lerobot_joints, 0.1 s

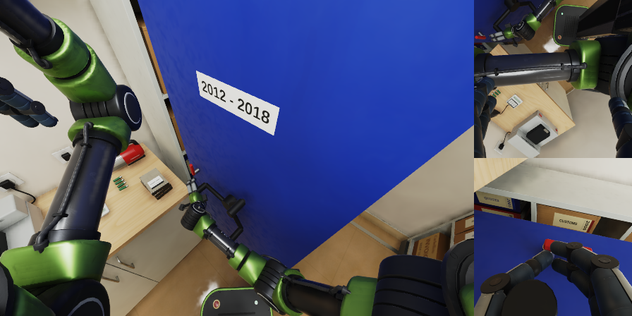R joints -51 15 81 -37 -65 33, 594 199 498, 95 30 -8, -1 29 96, 0, tips 0 -9 145, 12 6 146, -12 5 147. L joints 7 92 121 5 107 -4, 232 252 1078, 0 0 -100, -100 0 0, 126, tips 0 75 145, 12 -74 147, -12 -74 147. Torso joints 761. Camera 114 0 1205, 67 -2 -74, -3 -100 0
{"right_j1.pos": -51.3, "right_j2.pos": 14.7, "right_j3.pos": 80.8, "right_j4.pos": -37.3, "right_j5.pos": -64.6, "right_j6.pos": 32.6, "right_grip.pos": 0, "right_thumb_x.pos": 0.0, "right_thumb_y.pos": -8.6, "right_thumb_z.pos": 145.1, "right_index_x.pos": 11.5, "right_index_y.pos": 5.6, "right_index_z.pos": 146.4, "right_middle_x.pos": -11.5, "right_middle_y.pos": 5.0, "right_middle_z.pos": 146.8, "left_j1.pos": 7.3, "left_j2.pos": 92.1, "left_j3.pos": 120.7, "left_j4.pos": 5.0, "left_j5.pos": 107.4, "left_j6.pos": -4.0, "left_grip.pos": 100, "left_thumb_x.pos": 0.0, "left_thumb_y.pos": 75.2, "left_thumb_z.pos": 145.4, "left_index_x.pos": 11.5, "left_index_y.pos": -74.1, "left_index_z.pos": 146.5, "left_middle_x.pos": -11.5, "left_middle_y.pos": -74.1, "left_middle_z.pos": 146.5, "t1.pos": 760.9}

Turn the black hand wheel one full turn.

{"right_j1.pos": -51.8, "right_j2.pos": 11.4, "right_j3.pos": 92.9, "right_j4.pos": -35.6, "right_j5.pos": -71.8, "right_j6.pos": 27.5, "right_grip.pos": 0, "right_thumb_x.pos": 0.0, "right_thumb_y.pos": -0.7, "right_thumb_z.pos": 141.1, "right_index_x.pos": 11.5, "right_index_y.pos": -0.4, "right_index_z.pos": 143.4, "right_middle_x.pos": -11.5, "right_middle_y.pos": -2.0, "right_middle_z.pos": 143.8, "left_j1.pos": 7.0, "left_j2.pos": 92.4, "left_j3.pos": 120.9, "left_j4.pos": 4.8, "left_j5.pos": 106.9, "left_j6.pos": -3.8, "left_grip.pos": 100, "left_thumb_x.pos": 0.0, "left_thumb_y.pos": 75.2, "left_thumb_z.pos": 145.4, "left_index_x.pos": 11.5, "left_index_y.pos": -74.1, "left_index_z.pos": 146.5, "left_middle_x.pos": -11.5, "left_middle_y.pos": -74.1, "left_middle_z.pos": 146.5, "t1.pos": 761.3}
